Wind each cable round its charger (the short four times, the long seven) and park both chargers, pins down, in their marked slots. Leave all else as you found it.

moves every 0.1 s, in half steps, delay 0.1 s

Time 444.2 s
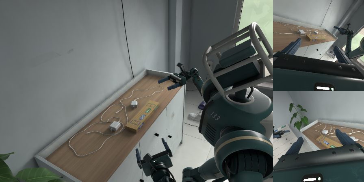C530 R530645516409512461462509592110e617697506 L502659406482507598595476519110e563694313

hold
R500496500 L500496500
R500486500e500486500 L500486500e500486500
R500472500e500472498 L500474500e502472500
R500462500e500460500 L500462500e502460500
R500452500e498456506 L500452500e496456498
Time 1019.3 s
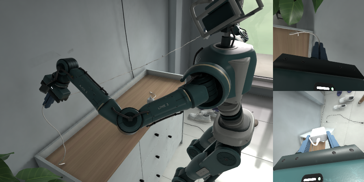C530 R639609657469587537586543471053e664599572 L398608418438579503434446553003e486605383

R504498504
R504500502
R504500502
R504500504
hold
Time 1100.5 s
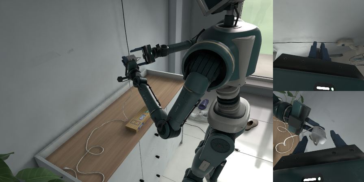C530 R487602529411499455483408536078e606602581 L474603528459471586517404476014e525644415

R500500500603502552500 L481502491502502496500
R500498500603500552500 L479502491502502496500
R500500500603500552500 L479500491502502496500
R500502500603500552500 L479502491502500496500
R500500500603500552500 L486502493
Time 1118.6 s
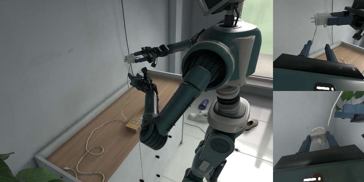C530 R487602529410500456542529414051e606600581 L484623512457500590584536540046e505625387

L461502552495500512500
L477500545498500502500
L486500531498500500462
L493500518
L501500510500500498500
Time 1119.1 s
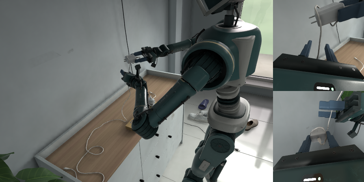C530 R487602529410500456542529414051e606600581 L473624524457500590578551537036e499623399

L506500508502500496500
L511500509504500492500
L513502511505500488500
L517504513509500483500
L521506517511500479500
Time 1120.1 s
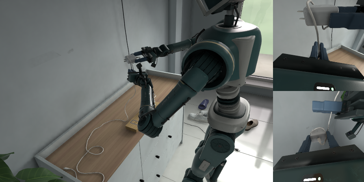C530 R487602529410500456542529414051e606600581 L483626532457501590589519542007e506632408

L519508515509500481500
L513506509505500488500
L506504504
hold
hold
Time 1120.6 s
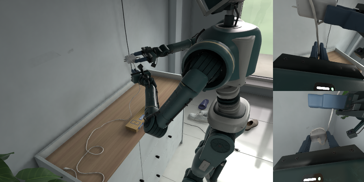C530 R487602529410500456542529414051e606600581 L486627535457500590590505543007e510636411

hold
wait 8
R500500500473500487500 L502500502
R500500500446498475500 L504500502
R500498500422498462500 L502500500500500502500
R500498500407500453500 L498498500498500504500
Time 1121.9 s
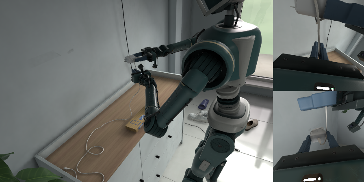C530 R487602529410500455545500410051e605599582 L487627535457500590590505543007e510636411

R500500498401500450500e498498500 L492496498495500510500
R500500500399500450500 L490494499491500519500
R500500500399500450500 L486490499489500525500
R500498500403500451500 L482490499487500527500
R500498500426500464500 L486492499489500521500
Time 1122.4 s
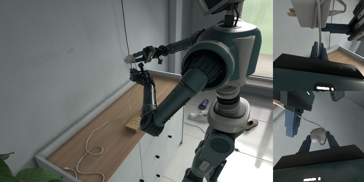C530 R487602529410500456522413455051e605597582 L484625535457500590588522542007e506633410

R500500500450502475500 L490494499493498514500
R502500500463504480500e504510498 L494496498495500512497
R502498498465504482500e496488502 L494496498495500510500
R500498500465504482500 L494496498495500510505
R498498500448506475500 L492494498493500512500
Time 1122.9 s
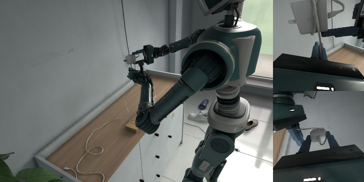C530 R487602529409501458500400499051e605595583 L481624535457500590584537540004e502629410

R500500500422508462500 L488494499491500519500
R500500500403508455500 L488494499493500518500
R500500502399506456500 L494496498495500512500
R500498500395500456500 L496498500
R500498498395496456500
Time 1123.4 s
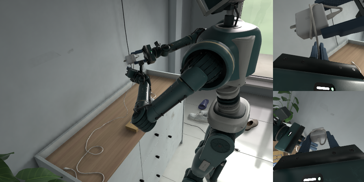C530 R487602529408502461469436570051e604592584 L479622534457500590578550537007e499625409

R500498498397494456500 L500500500500500500500
R500498498395494456500
R500500500397496456500
R500500500397498452500
R500498500399500450500
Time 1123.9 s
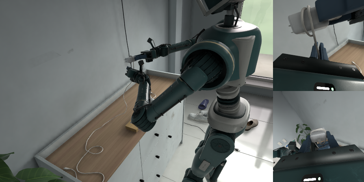C530 R487602529410500456459537583051e606601581 L479622534457500590578550537007e498625409

R500496500401500450500
R502498500399500450500
R502500500397500450500
R500500500397500450500 L500500500502500498500
R500500500399500450500 L500500500502500496500
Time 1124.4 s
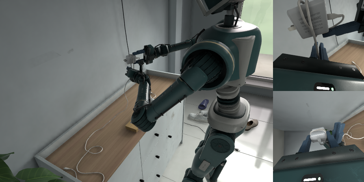C530 R487602529410499456498600501051e606601581 L479623534457500590579549537006e498625409

R500500500401500450500 L500500500504500494500
R500500500401500450500 L500498500504500494500
R500500500401498450500 L500500500504500494500
R500500500401498450500 L500498500504500494500
R500500500401500450500 L500500500502500496500
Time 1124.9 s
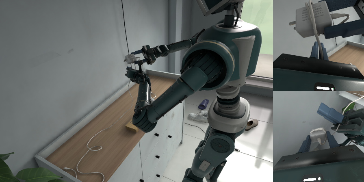C530 R487602529411499455536559428052e605599582 L479623534457500590581544539006e499626409

R500500500399500448500
R500500500399500450500
R500500500401500450500
R502500498401500450500
R502498498399500450500e494468508
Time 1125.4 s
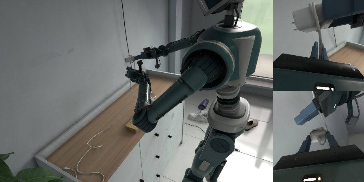C530 R487602529410500455541458419052e605597582 L479623534457500590581543539006e499626409

R500498500399500450500
R498498502401500450500 L498500500
R500500500407502453500e496486502 L498500498
R500500500420506458500e496486502 L498500498
R502500500430510464500e492470504 L498500498
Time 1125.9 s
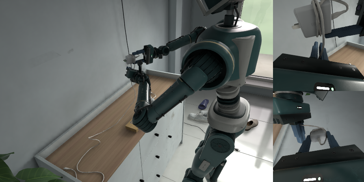C530 R487602529410500457505401490052e603590584 L478623534457500590581543539006e499626409

R500498500426510462500 L496500498
R500500500412506459500 L494498498
R500500500401502456500 L494500498
R500500500397498456500 L496500498
R500498500410496463500 L498500498
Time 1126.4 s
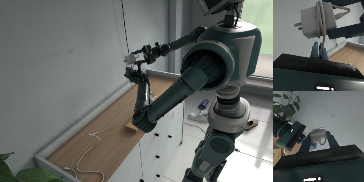C530 R487602529408502460470429564052e604590584 L477623534457500590581543539006e499625409

R500500500432496472500
R500498498459496484500 L500500498500500498524
R500498498482498493500
L500500500
hold
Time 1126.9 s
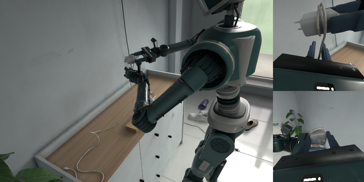C530 R487602529410500457458471586052e606601581 L477623533457501590582542539024e499625408

hold
hold
L505498488504500496514
L516496463509500483500
L528496434514500471500
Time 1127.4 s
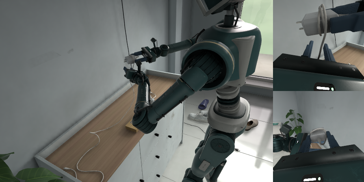C530 R487602529410500457458471586052e606600581 L478622532457500590583539540040e499626408

L541494412520500461500e541520414
L541492410527504448500e555522411
L534486422538508434500e564526420
L517480449546510423500e567534452
L501478478553514419500e569542486
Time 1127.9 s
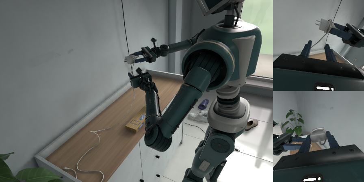C530 R487602529410500457458471586052e606600581 L487620511459498591590485540044e511630387

L492476496557516417500e569548514
L488478501555516417500
L486476499555514419500
L486476499557514419500
L484478507552514425500
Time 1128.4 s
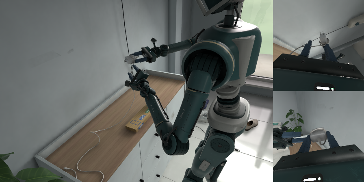C530 R487602529410500457458471586052e606600581 L485613510463479590550413501044e528642390

L479476521541510442500
L476478531526506462500
L480484535511504483500
L487490527
L495496512
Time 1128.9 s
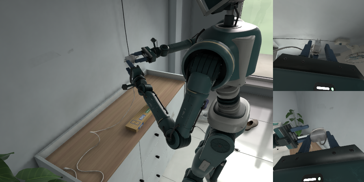C530 R487602529410500457458471586052e606600581 L480608517459471586512404473044e532647404

hold
hold
hold
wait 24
L493494510498498504483
L483488525496496508500
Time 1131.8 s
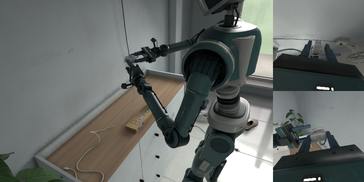C530 R487602529410500457458471586052e606600581 L479608517459471586513404474044e532646404

L476484537496496508500
L474484544496498506500
L482486537496498504500
L489490525
L495496510
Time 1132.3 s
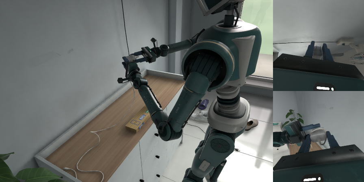C530 R487602529410500457458471586052e606600581 L474604527459471586520405477027e525644414

hold
hold
L500500500500500500473
hold
hold
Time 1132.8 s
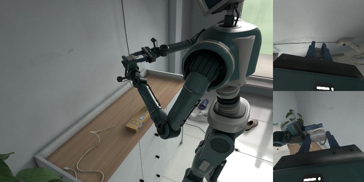C530 R487602529410500457458471586052e606600581 L473604528459471586520405478015e524644415

hold
hold
hold
R500500500500500500514 L500502498
R500500500500500500526
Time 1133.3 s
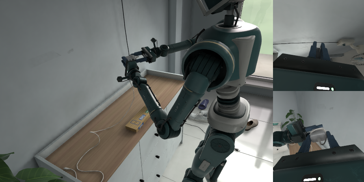C530 R487602529410500457459471586052e606601581 L473604528458471586519405477014e525644415

hold
hold
L498498500
R500500500502500502500
R500500500514498507500
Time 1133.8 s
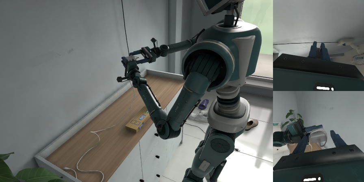C530 R487602529410500457459471586078e606601581 L473604528459471586520405478014e524644415

R500500500531498514500
R500500500554498527500
R500500500574498538500
R500500500589500545500 L500500498
R500498498599500550500 L496500498502500498500
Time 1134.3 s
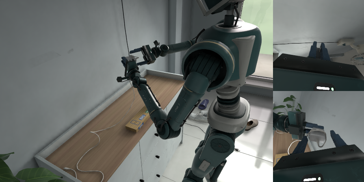C530 R487602529410500455470427561078e606603580 L473604528459471586520405478014e524644415

R502500498603500552500 L490502497502502496500
R500500500601500552500 L486502495502502496500
R500500500597502547500e503522490 L481502491504502496500
R500502500595506543500e502516492 L479502491504502494500
R500498500597506543500 L481502491504502494500
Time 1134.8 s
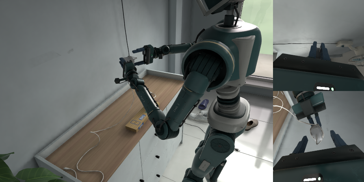C530 R487602529410500457513405473078e607609578 L469605526459471586516404475014e523643413

R500500502601506542500 L482502493502502494500
R500500502605504544500 L486502495502502496500
R498500500605500546500
R500500500605496548500
R500500500605492550500
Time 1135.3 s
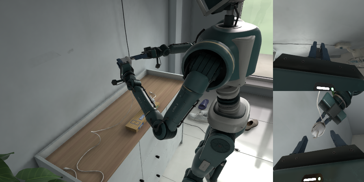C530 R486602529408501461539490408078e607607579 L466605525459471586513404474014e520642412

R500500500605490550500
R502500500603492552500
R502500500601494552500
R500500500603498550500
R500500500603500550500
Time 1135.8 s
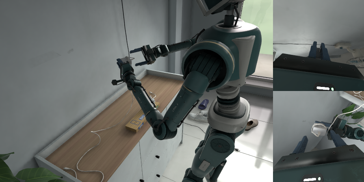C530 R487602529410499455527578444078e606601581 L466605525459471586513404474014e520642412

R500500500601500552500
R500500500603500552500
R500500500603500552500
R500500500603500552500
R500500500603500552500
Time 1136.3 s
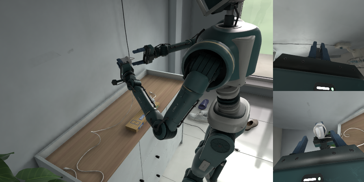C530 R487602529410500455482592536078e606601581 L466605525459471586513404474014e520642412

R500498500601500552500
R500500500601500552500
R500500500603500552500
R500500500603500552500
R500500500601500552500
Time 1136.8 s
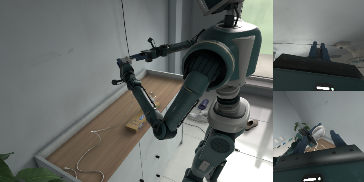C530 R487602529411499455455496589078e606602581 L466605525459471586513404474014e520642412

R500500500601500552500
R500500498603500552500
R500500498603500552500
R500498500603500552500e502512494
R500500500601500552500e503522490
